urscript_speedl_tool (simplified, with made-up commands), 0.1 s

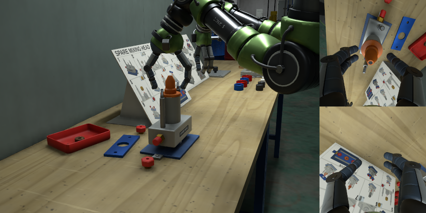R 161 191 1250, 0 100 0, 30 0 -95, 51, tips 0 -35 146, 12 33 147, -12 33 147. L 21 178 895, 3 100 0, -99 3 15, 67, tips 0 43 145, 12 -42 147, -12 -41 146. Base. Camera 365, -1 26 96, 100 3 0

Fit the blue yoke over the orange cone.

right: speedl(in_tool([0.000, 0.000, 0.000, 0.00, 0.00, 0.00]), a=5)
right: rq_move(151)
right: set_thumb([0.000, 0.000, 0.000])
right: set_index([0.000, 0.000, 0.000])
right: set_middle([0.000, 0.000, 0.000])
left: speedl(in_tool([-0.003, -0.008, -0.074, 0.00, 0.00, 0.00]), a=5)
left: rq_move(118)
left: set_thumb([0.000, 0.000, 0.000])
left: set_index([0.000, 0.000, 0.000])
left: set_middle([0.000, 0.000, 0.000])
set_base([0.000, 0.000, 0.00])
